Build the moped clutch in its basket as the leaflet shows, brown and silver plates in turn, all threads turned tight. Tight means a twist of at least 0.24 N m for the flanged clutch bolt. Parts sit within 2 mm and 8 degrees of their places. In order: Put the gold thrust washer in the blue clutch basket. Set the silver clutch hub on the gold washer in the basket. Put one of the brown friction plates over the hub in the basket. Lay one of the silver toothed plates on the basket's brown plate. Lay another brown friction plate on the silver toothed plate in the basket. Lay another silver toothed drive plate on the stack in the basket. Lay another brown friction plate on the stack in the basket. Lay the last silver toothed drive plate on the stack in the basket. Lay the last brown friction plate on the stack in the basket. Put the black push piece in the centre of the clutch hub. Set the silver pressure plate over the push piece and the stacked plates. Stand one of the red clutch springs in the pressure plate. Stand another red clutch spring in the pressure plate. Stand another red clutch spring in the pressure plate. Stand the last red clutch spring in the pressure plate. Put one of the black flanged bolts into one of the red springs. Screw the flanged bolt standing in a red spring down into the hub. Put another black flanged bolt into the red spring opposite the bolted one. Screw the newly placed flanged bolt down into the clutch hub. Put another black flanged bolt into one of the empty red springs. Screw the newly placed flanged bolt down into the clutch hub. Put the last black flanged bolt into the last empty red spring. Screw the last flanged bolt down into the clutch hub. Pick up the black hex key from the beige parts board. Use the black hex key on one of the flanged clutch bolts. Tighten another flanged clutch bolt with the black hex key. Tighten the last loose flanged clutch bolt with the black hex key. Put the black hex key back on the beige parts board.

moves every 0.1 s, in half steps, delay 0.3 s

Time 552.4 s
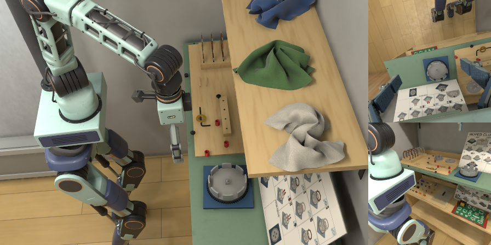C551 R473734428500600499492501600138e401647475

hold
R501512506500506500500
R502534515501514502500
R506550536504526502500
R512558564504538502460
R515558588504544502460
R516556601505548504460
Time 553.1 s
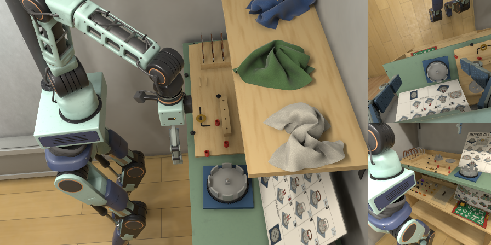C551 R474741432500600501503499600138e402647475

R516554604505550504460
R515554606505550504460
R515552606503548505460
R515554606504548507460
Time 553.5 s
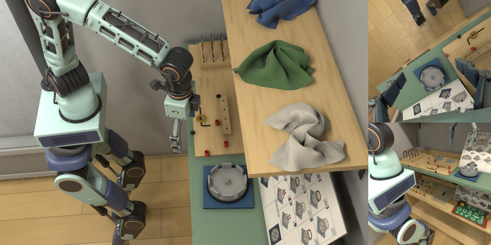C551 R479753452498600504538497592108e405647478

R517558605504546507460
R516560604504546507465
R516564601503546505500e551518499
R516568596503546505500
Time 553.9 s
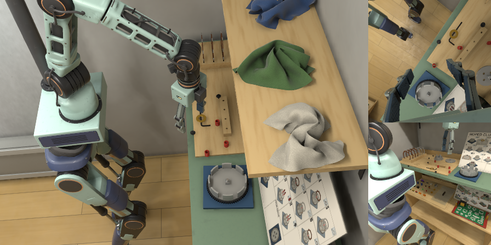C551 R483766475495600508568497573074e413649479

R514572590504542507500
R515574580501540506500
R512568561500532504500
R505554535502522503500
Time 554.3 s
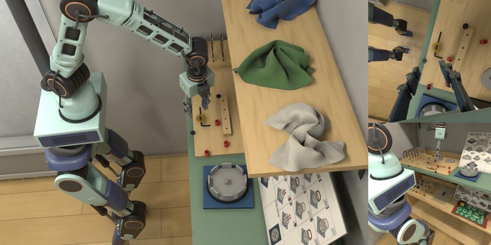C551 R487780496493599512589500546052e425654480

R500534514503512501500
hold
hold
hold
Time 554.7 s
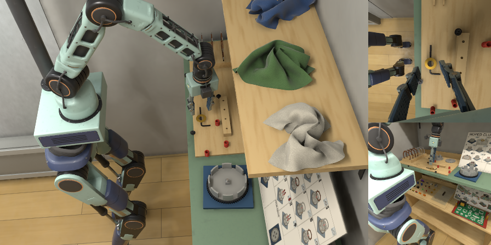C551 R488793505492599514595503530052e436659482

R500504500
R500522504504500500500
R500540507509500499500
R499546506509500499500
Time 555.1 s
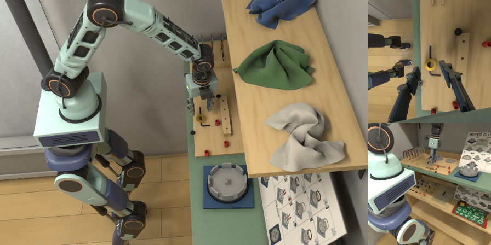C551 R488793506493599514595503530052e436659482

R497540507
R496522505
R499508503
hold
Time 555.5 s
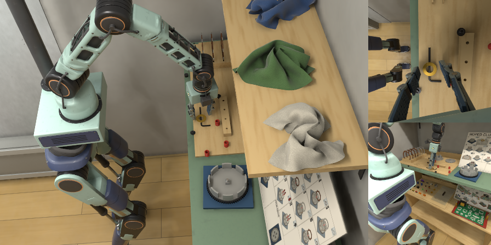C551 R488802507493598519595501530052e441664479

hold
R500498500501500502478
hold
R499500498
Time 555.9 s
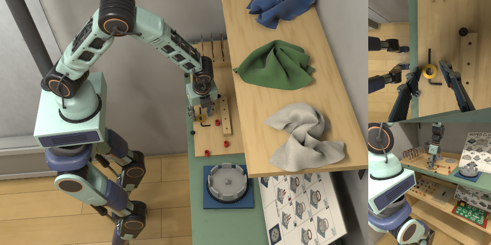C551 R488803507493598519595501530052e442665479

hold
hold
hold
hold
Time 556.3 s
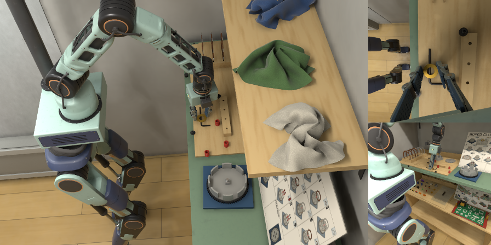C551 R488803507493598520595501530036e442665478

hold
R500480496500502496500
R499460484499504491500
R496446455498508482500
R496442427500512474500
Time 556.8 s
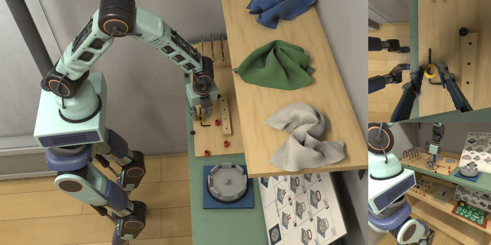C551 R488801507494598520596500529036e440663478

R504442405503514467500e403458462
R515448392504516469500e411472457
R526456384504520476500e437486459
R534464382503522486500e464498461
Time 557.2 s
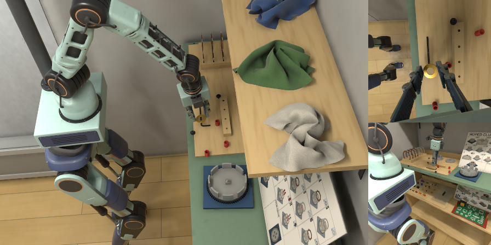C551 R487789492514597519596482521036e422653475

R544476382502526496500
R550486384504530507500
R556500387504538518500
R560516389503544527500
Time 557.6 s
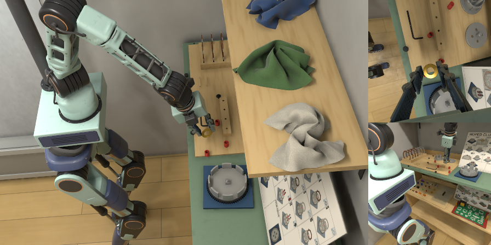C551 R493781467528594518595470505036e413653466

R558534400501552532500
R548548415501556532500
R533548446499548522500e566556485
R518540472497536511500
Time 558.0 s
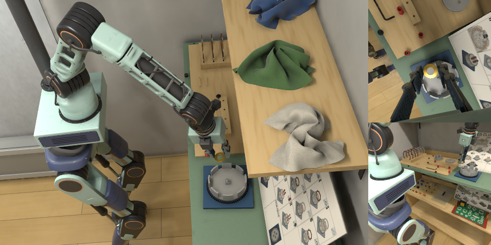C551 R505784443515598515596489472036e429663459

R505520490498520504500
hold
hold
hold
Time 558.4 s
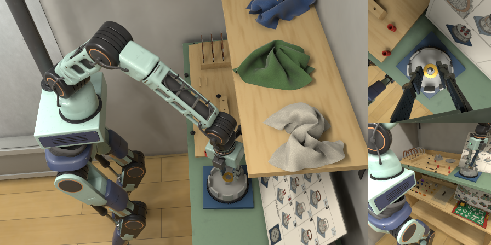C551 R509792434508599513585500448036e439672456

R496512500503500498500
R492524498504500495500
R492522498
R498512501
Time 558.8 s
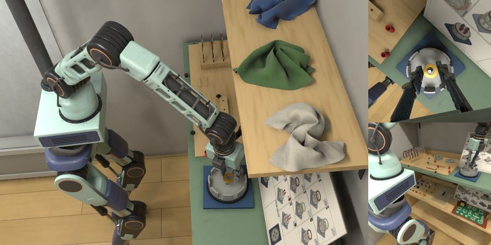C551 R509792435509599513585500447036e439672456

R501506502
hold
hold
hold
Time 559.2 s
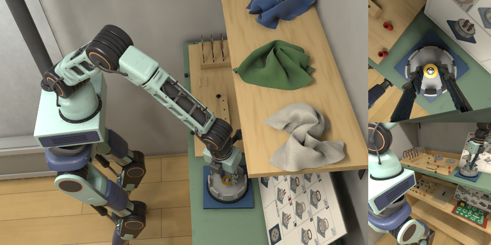C551 R508796434510598514585499447036e438673454

R500512500
R500524500500500500510
R500518500
R500506500
hold
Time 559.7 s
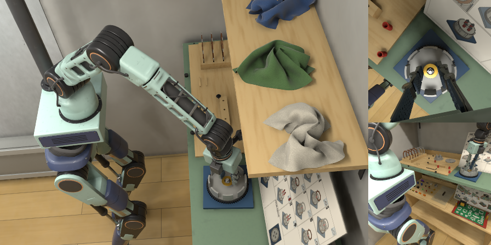C551 R508798434510598514585499447036e439674454

hold
hold
R500478500
R499454503
R504444514501508497500
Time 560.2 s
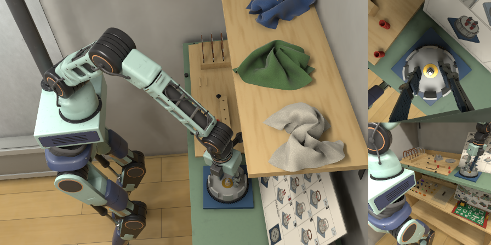C551 R508799434510598514585499447046e440675453

R510448531501514494500
R521454563501522490500
R528458593504528488528
R534468614504530488500
